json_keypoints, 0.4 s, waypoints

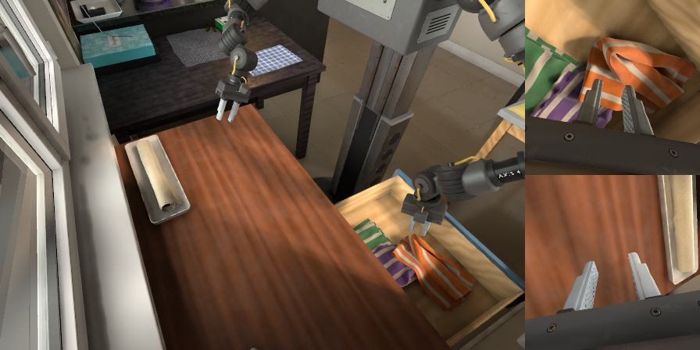R 475 -202 941, 51 15 -85, 86 -3 51, 39. L 117 436 777, -4 22 -98, -41 89 22, 25. Camera 783 602 1606, -32 -57 -76, -86 51 -1
{"right": {"points": [414.6, -220.5, 1042.9, 449.8, -201.2, 926.0, 501.0, -203.2, 956.1]}, "left": {"points": [121.8, 409.9, 893.5, 107.7, 456.2, 781.4, 126.3, 416.1, 771.6]}}

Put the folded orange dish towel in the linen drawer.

{"right": {"points": [414.6, -220.3, 1042.9, 449.8, -200.9, 926.0, 501.0, -203.0, 956.1]}, "left": {"points": [120.2, 437.6, 875.0, 97.8, 471.8, 759.4, 132.3, 434.4, 753.0]}}
